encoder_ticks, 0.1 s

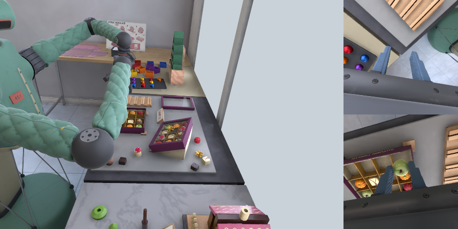R joints 89 25 -79 117 93 -100 -88, 603 58 896, 0 0 -100, 0 100 0, 32. L joints 125 65 -111 128 -73 90 1, 579 307 960, 0 0 -100, -86 -51 0, 40. Torso joints 475. Base. Camera 745 -923 1428, 10 86 -50, 99 -6 9
3056,2330,1152,3378,3107,908,1052,32,3471,2790,783,3504,1221,3071,2054,40,475,0,0,2048

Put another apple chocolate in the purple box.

3043,2333,1146,3383,3090,918,1045,32,3471,2789,783,3504,1221,3071,2054,40,475,0,0,2048
